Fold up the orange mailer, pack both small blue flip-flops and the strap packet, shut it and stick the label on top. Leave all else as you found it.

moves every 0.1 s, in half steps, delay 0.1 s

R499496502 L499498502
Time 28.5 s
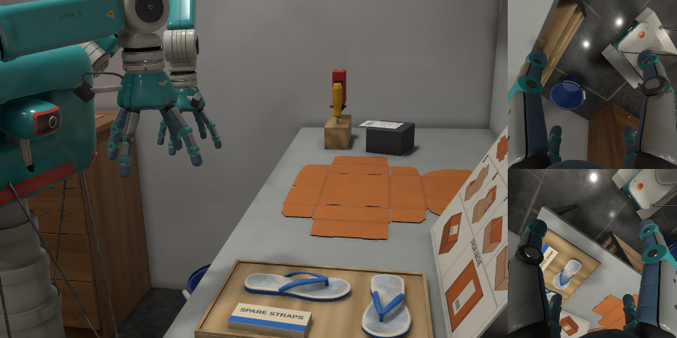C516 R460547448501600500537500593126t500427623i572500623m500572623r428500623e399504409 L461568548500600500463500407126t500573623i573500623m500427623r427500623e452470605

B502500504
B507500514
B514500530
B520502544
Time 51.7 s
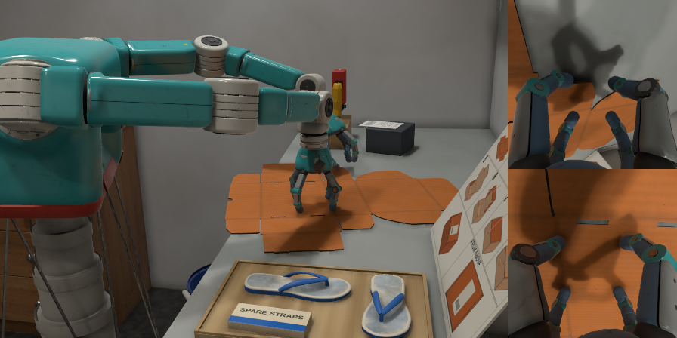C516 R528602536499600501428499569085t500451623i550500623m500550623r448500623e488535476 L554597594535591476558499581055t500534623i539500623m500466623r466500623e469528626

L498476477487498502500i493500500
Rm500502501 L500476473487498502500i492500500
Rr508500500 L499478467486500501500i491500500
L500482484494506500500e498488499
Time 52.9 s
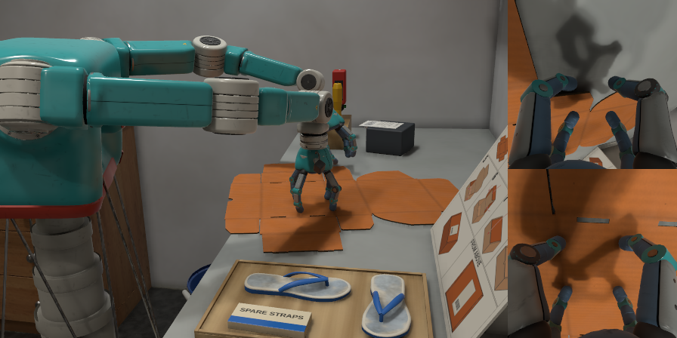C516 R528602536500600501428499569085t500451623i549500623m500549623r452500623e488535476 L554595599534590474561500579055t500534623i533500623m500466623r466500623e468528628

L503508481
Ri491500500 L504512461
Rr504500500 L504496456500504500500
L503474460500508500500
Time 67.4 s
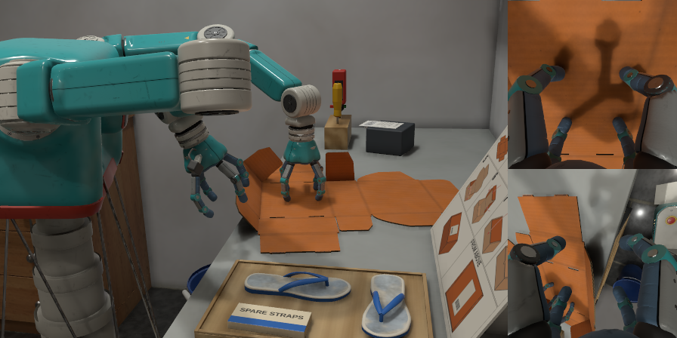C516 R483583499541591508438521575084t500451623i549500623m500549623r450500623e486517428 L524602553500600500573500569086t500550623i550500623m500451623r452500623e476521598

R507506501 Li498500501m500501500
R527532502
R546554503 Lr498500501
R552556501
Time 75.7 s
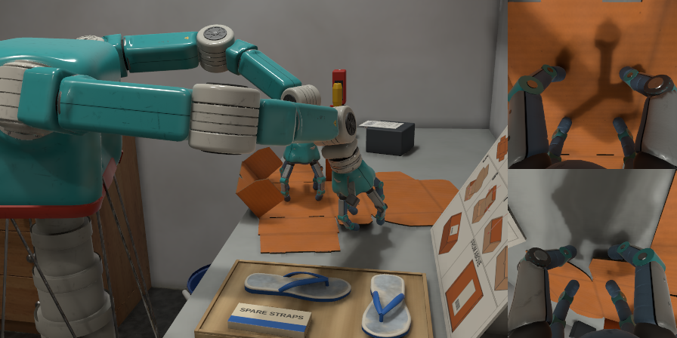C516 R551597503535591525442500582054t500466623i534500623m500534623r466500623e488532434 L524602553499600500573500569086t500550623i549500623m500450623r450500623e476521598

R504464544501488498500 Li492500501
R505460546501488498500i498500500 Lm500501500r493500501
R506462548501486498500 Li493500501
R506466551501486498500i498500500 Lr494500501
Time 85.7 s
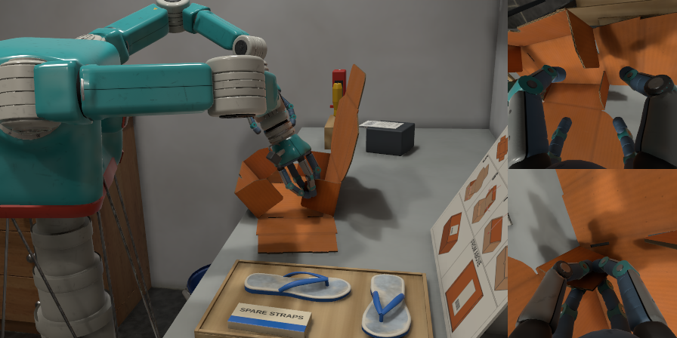C516 R525592525543589483469532589001t500493623i508500622m500508623r492500623e491526465 L511570588526587458462549578086t500550623i549500623m500450623r451500623e443498652

Ri483501488m499482488r516501490
Rt500517489i474501480m499473479r525501482 L492504527497510495500e479508518
Rt500523483i468501470m500466469r532501472 L482510564489524488500e451530545
Ri467501470r532501472 L477518584485530484500
Rr532501472 L479524585485528484500
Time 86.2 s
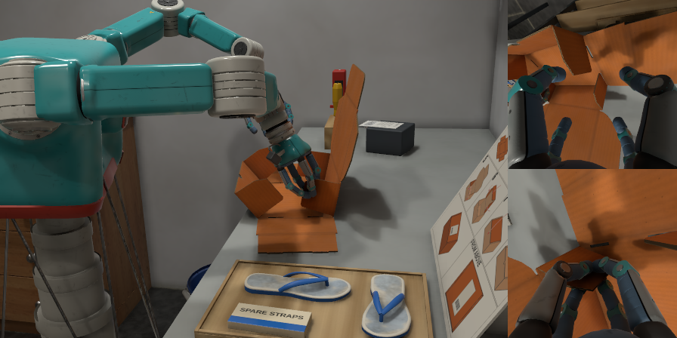C516 R525592525542589483469532589000t500493622i508500622m500507623r493500622e491526465 L508572597526583451474555579086t500550623i549500623m500450623r451500623e438501657

R498510499i468501470r532501473 L484534579485524484500
R496514499 L488546575485522484500
R494518500 L491556572485520487500
R493520499 L495560567485518487500
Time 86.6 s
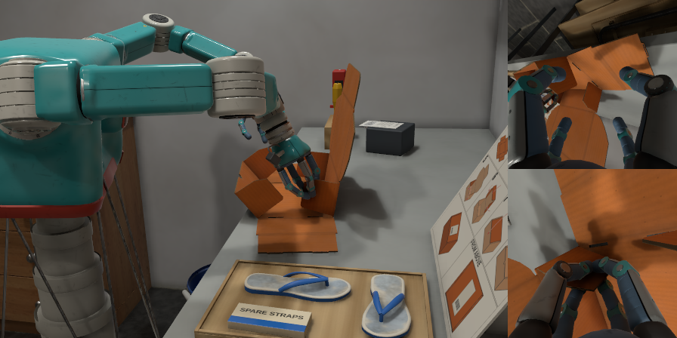C516 R525592525543589483469532589000t500493622i508500622m500507623r493500622e491526465 L504580614525574437494566575086t500550623i549500623m500450623r451500623e427513665

R493520499 L496544547488512489500
R493522499 L499516520
R491524498
R490526499
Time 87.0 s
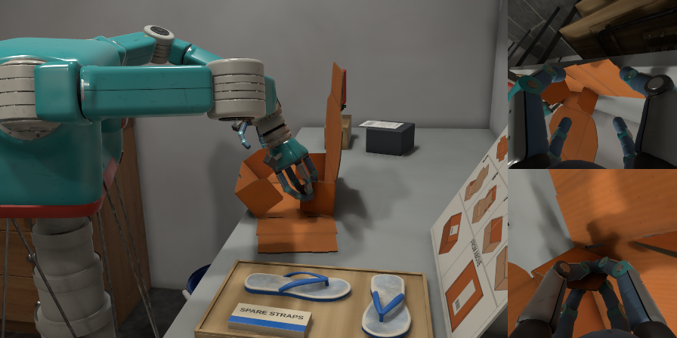C516 R524594526543588483470532590000t500493622i508500622m500507623r493500622e491527465 L504588622524568430504571570086t500550623i549500623m500450623r451500623e425522667

R493522499
R496518499i468501470r531501474
Rt500524481i469500472m500467470r532500471
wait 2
Lt500487500i510500500m500502500r490500500
Lt500481501r489500499
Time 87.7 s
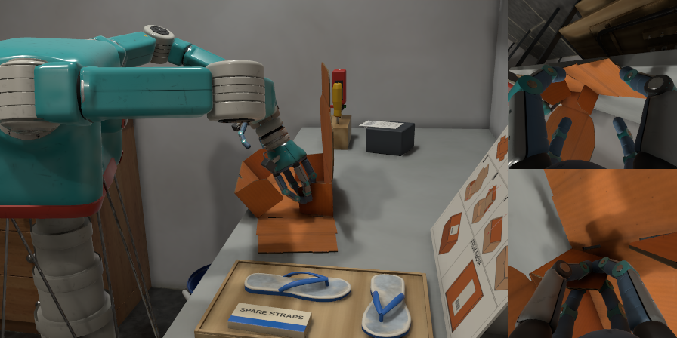C516 R523595526544588483470532590001t500493622i507500622m500507623r493500622e491528465 L504588622524568431503571570086t500550623i549500623m500450623r451500623e425521667

Lt500482501i516500498r488500499
Lt500484499i516500496r491500499
Lt500490499i516500495r493500499
Li515500494r494500499
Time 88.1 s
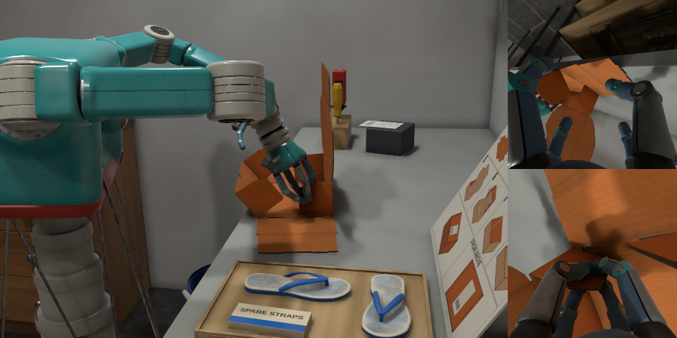C516 R523595526544588483470532590001t500493622i507500622m500507623r493500622e491528465 L504588622524568431503571570062t500528624i566500621m500452623r437500623e425521667

Li514500494r495500500
Li511500495r495500500
Li508500497r496500500
Li506500498r495500499
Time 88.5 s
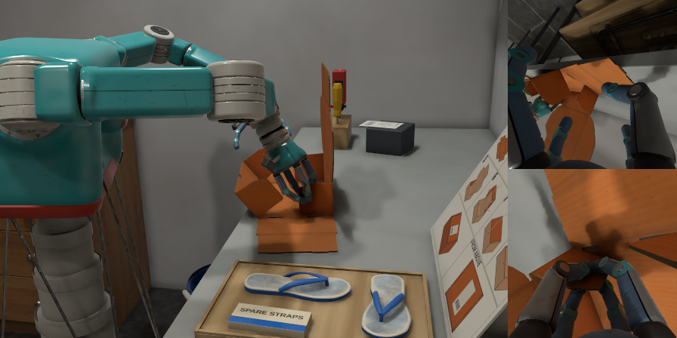C516 R523595526544588483470532590001t500493622i507500622m500507623r493500622e491528465 L504588622524568431503571570058t500524623i581500615m500452623r431500622e425521667

Li505500498r495500499
Li505500498r495500499
L501504498i505500498r495500499
L506532500i505500497r495500498e507530498
L510560501i505500497r495500498e511558496
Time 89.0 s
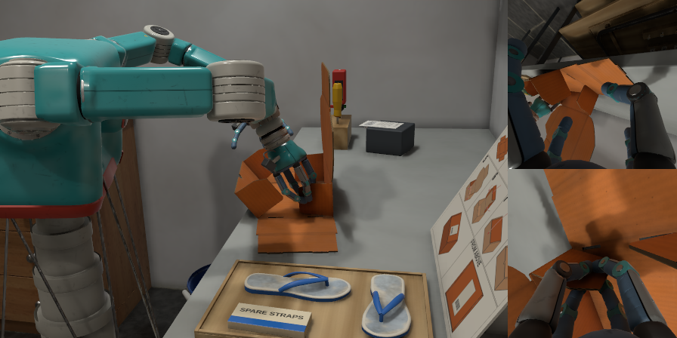C516 R523595526544588483470532590001t500493622i507500622m500507623r493500622e491528465 L504588622524568431503571571058t500524623i589500612m500452623r424500621e425522667

L510568498i505500497e514562493
L508560491e512554492
L507534474i504500497e505536494
L503512460i503500498
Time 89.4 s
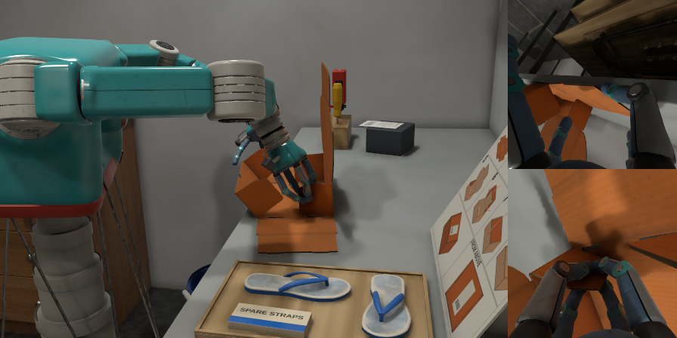C516 R523595526544588483470532590001t500493622i507500622m500507623r493500622e491528465 L506601621524568431504571570058t500524623i595500609m500452623r420500619e428534665

L503494460
L502480467
L501460480500498500500
L504442490499498502500t500499500
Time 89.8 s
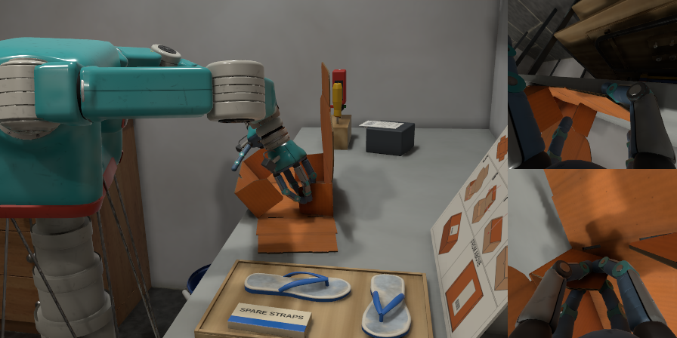C516 R523595526544588483470532590001t500493622i507500622m500507623r493500622e491528465 L506602614524568431503571571058t500524623i598500607m500452623r419500619e429535665

L503428487499496502500
L501420477499494502500t500498500e493452505
L499422465499492502500t500497500
L500426455497490500500t500495499
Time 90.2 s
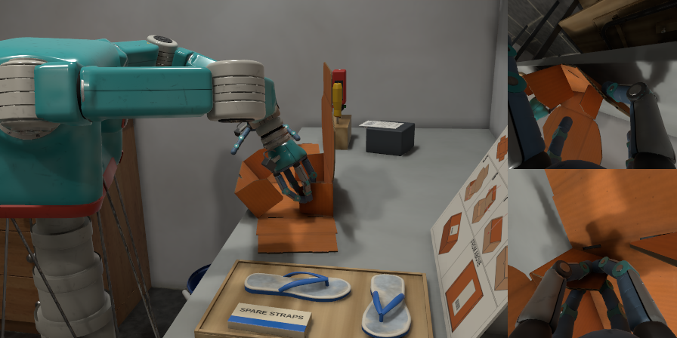C516 R523595526544588483470532590001t500493622i507500622m500507623r493500622e491528465 L507589610526568431501571570059t500524624i598500607m500452623r419500619e428527666

L499434446497490497500t500494498
L497440436497490497500t500495497
L496452428497492497500
L496464425497492497500t500500498e523470486
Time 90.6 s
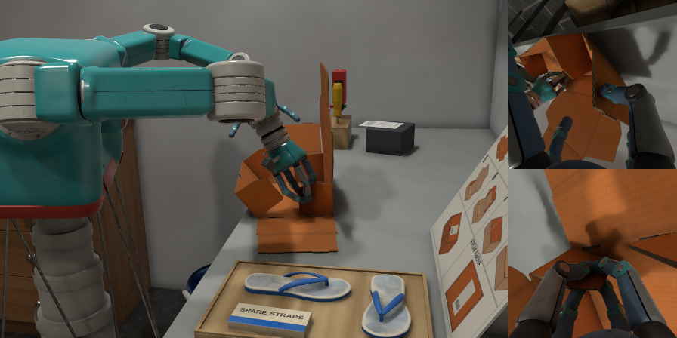C516 R523595526544588483470532590001t500493622i507500622m500507623r493500622e491528465 L506573598532566432496572569055t500521623i598500607m500452623r419500619e427519666

L497474421497490497500t500503500
L497484418498488499500t500506501
L495498421497488497500t500507503
L494506437497490497500t500506504
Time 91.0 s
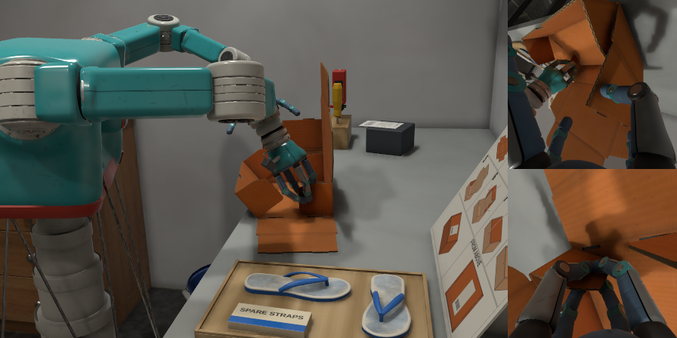C516 R523595526544588483470532590001t500493622i507500622m500507623r493500622e491528465 L506567580539565434492573567057t500523622i598500607m500452623r419500619e434512662

L498500499498494499500t500503504
L504494562501496498500t500498502
L505500595503496500500t500493500
L504506596504496501500t500493498e443510529
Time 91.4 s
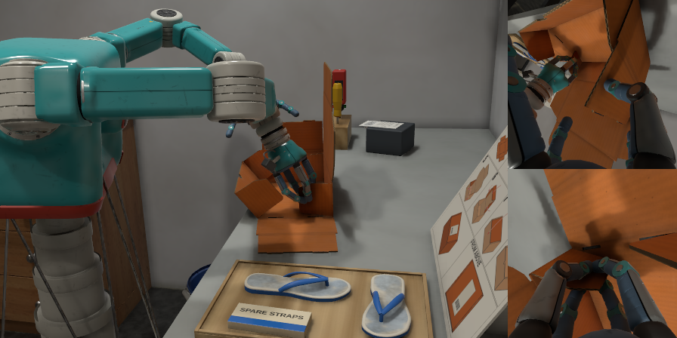C516 R523595526544588483470532590001t500493622i507500622m500507623r493500622e491528465 L506567577543563436490574567063t500528626i598500607m500452623r419500619e433510661

L504512596506498500500t500497497e453506520
L504514596507500501500
L504518596507498501500t500502499
L504518593507498501500
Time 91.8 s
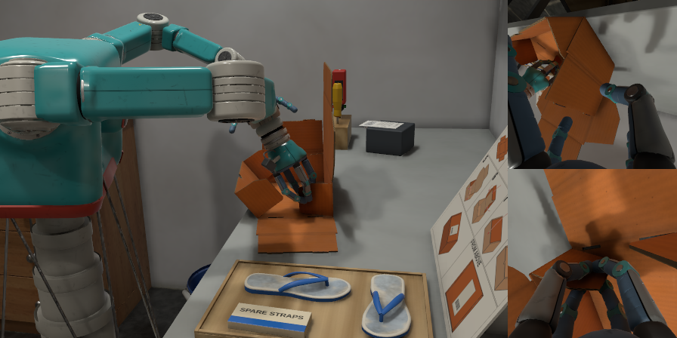C516 R523595526544588483470532590001t500493622i507500622m500507623r493500622e491528465 L506569598544566439489572569056t500522624i598500607m500452623r419500619e423512666

L503524588508500499500
L504532578510500501500
L507552553514500499500
L509566529517500499500
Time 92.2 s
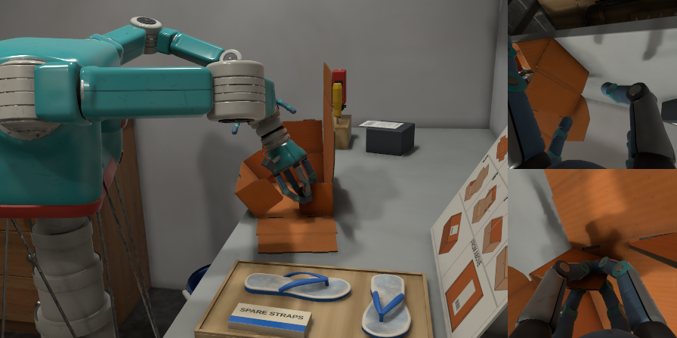C516 R523595526544588483470532590001t500493622i507500622m500507623r493500622e491528465 L507575620544570444488567573058t500523623i598500607m500452623r419500619e417515669

L506546511
L502516501504498501500
hold
hold
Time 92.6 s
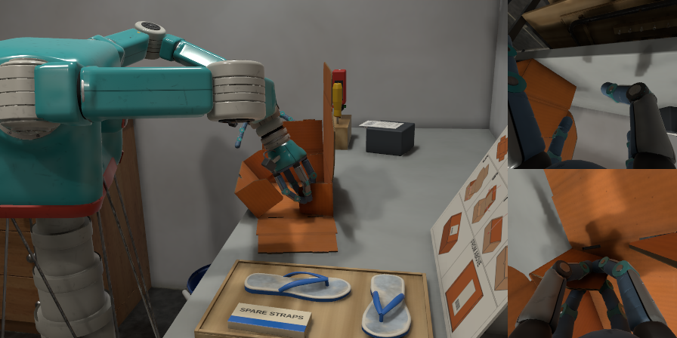C516 R523595526544588483470532590001t500493622i507500622m500507623r493500622e491528465 L508585624545574450488561579058t500523623i598500607m500452623r419500619e419518668

hold
hold
L498494469e510486495
L497488436
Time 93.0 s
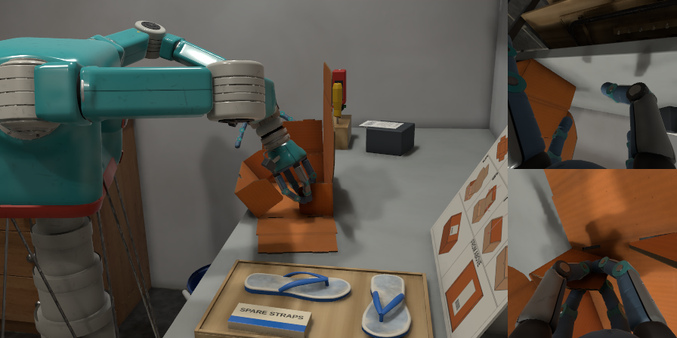C516 R523595526544588483470532590001t500493622i507500622m500507623r493500622e491528465 L508585624545574450488560579058t500523623i598500607m500452623r419500619e419518668

L498484424500502500500
L496486425
L497484431
L497482434
